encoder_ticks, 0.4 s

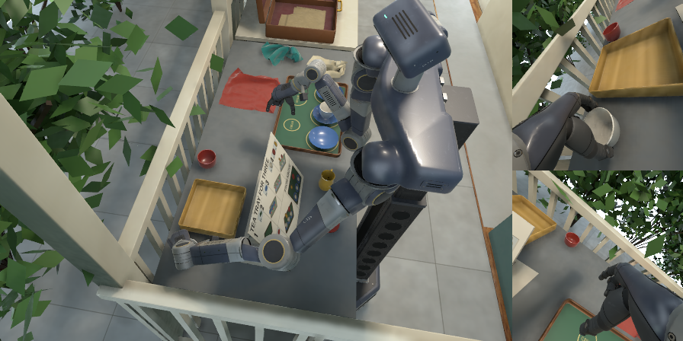R joints 6 -2 23 131 17 -96 -21, 362 -286 221, 0 0 -100, 100 -1 0, 62, tips 15 -6 124, 15 99 125, 6 44 74, -10 40 66, -21 39 60. L joints 36 61 -87 27 114 -53 -81, 614 288 49, 0 0 -100, -58 81 1, 66, tips 15 -3 125, 24 -84 126, 6 -84 125, -10 -40 58, -21 -40 53. Torso joints 700. Base. Camera 283 744 1270, 10 -56 -82, -99 -17 0
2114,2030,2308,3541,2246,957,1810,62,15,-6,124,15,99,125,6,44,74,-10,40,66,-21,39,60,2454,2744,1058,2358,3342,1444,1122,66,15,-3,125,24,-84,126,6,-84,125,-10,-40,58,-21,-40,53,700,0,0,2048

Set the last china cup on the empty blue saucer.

2114,2029,2308,3542,2246,957,1809,62,15,-6,124,15,98,125,6,44,73,-10,40,65,-22,39,59,2492,2766,1045,2431,3315,1439,1180,51,16,-15,127,23,-77,126,6,-76,124,-11,-42,56,-21,-41,52,701,0,0,2048
